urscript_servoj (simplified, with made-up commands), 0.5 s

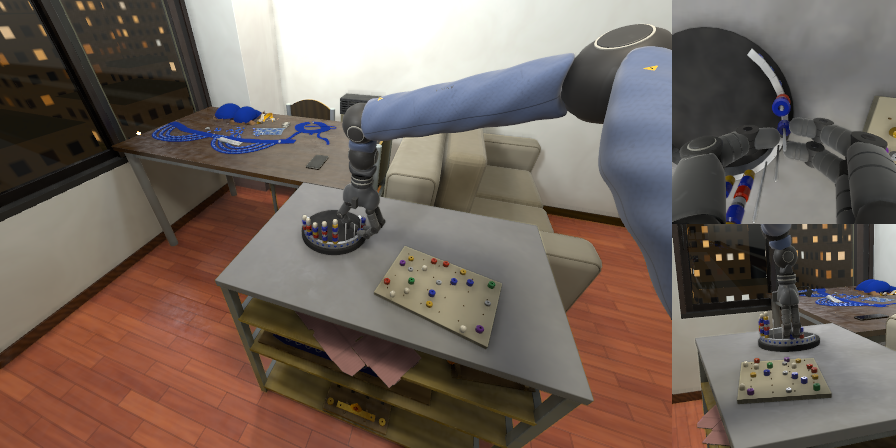R joints 107 14 -117 87 -69 17 -84, 839 -4 50, 1 -1 -100, -40 -91 0, 6, tips 0 -16 158, 15 15 160, -15 10 158. Torso joints 554. Base. Camera 144 5 622, 78 7 -62, 9 -100 0
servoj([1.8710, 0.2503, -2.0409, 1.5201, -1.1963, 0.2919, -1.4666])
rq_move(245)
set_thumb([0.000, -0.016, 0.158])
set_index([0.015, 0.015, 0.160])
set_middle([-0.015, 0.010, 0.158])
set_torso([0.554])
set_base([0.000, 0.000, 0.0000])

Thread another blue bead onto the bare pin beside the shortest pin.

servoj([1.8720, 0.2510, -2.0398, 1.5217, -1.1967, 0.2915, -1.4657])
rq_move(236)
set_thumb([0.000, -0.019, 0.158])
set_index([0.015, 0.018, 0.160])
set_middle([-0.015, 0.013, 0.158])
set_base([0.000, 0.000, -0.0003])
